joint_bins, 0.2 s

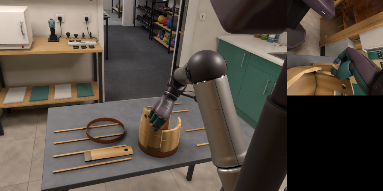R joints -18 34 -33 88 -134 -96 5, 490 71 170, 22 27 -94, -81 59 -2, 3, tips 15 33 124, 16 56 125, 7 45 65, -10 42 59, -22 41 53. Torso joints 670. Base. Camera -221 394 729, 83 -30 -47, -30 -95 7

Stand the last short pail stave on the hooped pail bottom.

131 130 128 123 128 125 129 0 128 128 128 128 128 128 128 128 128 128 128 128 128 128 128 128 128 128 128
